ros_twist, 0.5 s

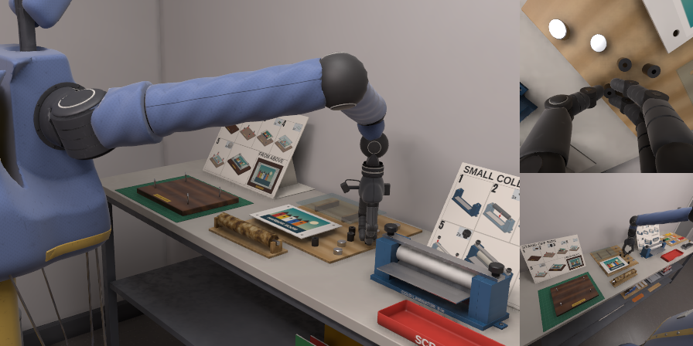R 796 -473 32, 0 0 -100, 71 71 0, 8, tips 0 -15 177, 15 16 178, -15 15 178. Camera -678 -1639 766, 64 71 -29, 74 -67 1

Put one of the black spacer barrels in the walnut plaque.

twist: {linear: {x: -0.001, y: 0.009, z: 0.046}, angular: {x: 0.00, y: 0.00, z: 0.00}}
gripper: {position: 0.000}
thumb: {thumb_x: 0.000, thumb_y: 0.000, thumb_z: 0.000}
index: {index_x: 0.000, index_y: -0.002, index_z: 0.000}
middle: {middle_x: 0.000, middle_y: -0.002, middle_z: 0.001}
